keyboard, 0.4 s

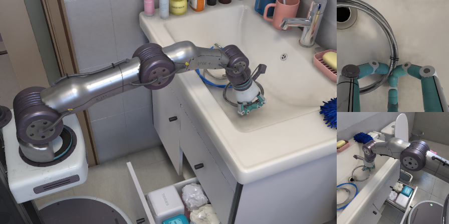R 254 829 844, 38 92 15, 25 5 -97, 4, tips 0 -14 110, 5 3 109, -6 3 108. Camera 1572, -1 71 71, 100 1 0

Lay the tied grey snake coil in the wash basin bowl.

> f10 w1 x4 thumb 0 0 -1
